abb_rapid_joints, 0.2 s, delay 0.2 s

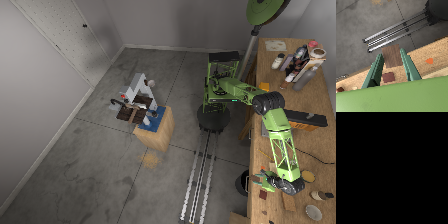R joints -15 50 72 -22 76 -43, 958 149 999, -18 -42 -89, -92 39 0, 42. Torso joints 637. Base. Camera 1122 -268 2181, -51 -19 -84, -10 98 -16
MoveAbsJ [-14.9,50.3,72.2,-21.9,76.1,-43.4], vmax, fine, tool0;
g_MoveTo 42.4;
Set_torso [636.9];
Set_base [0.0,0.0,0.0];

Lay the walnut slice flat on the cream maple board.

MoveAbsJ [-14.8,50.3,72.2,-21.8,76.1,-43.5], vmax, fine, tool0;
g_MoveTo 33.6;
Set_base [-32.5,7.4,6.6];
